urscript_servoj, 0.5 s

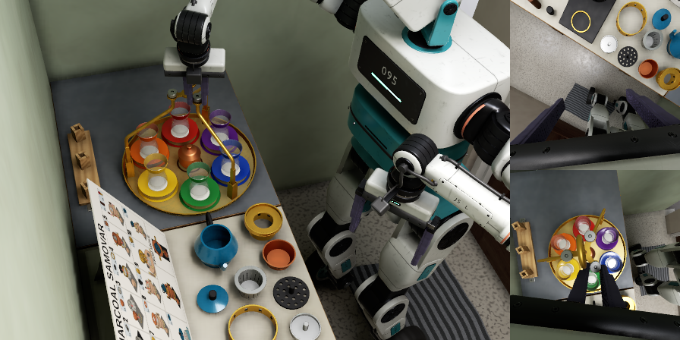R joints 118 44 -112 95 107 -100 167, 450 -286 274, -13 -20 -97, -86 51 1, 21. L joints 106 66 -87 136 107 -97 97, 300 240 259, 0 0 -100, 43 -90 0, 128. Torso joints 387. Base. Camera 957 722 1352, -36 -53 -76, -86 51 5
servoj([2.0561, 0.7598, -1.9510, 1.6549, 1.8702, -1.7447, 2.9182]) # right
rq_move(212) # right
servoj([1.8572, 1.1492, -1.5233, 2.3801, 1.8757, -1.6984, 1.7009]) # left
rq_move(0) # left
set_torso([0.387])
set_base([0.000, 0.000, 0.0000])

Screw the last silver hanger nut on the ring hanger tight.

servoj([2.0554, 0.7603, -1.9516, 1.6517, 1.8731, -1.7435, 2.9708]) # right
rq_move(182) # right
servoj([1.8568, 1.1501, -1.5232, 2.3797, 1.8763, -1.6983, 1.7001]) # left
set_base([0.000, 0.000, 0.0003])
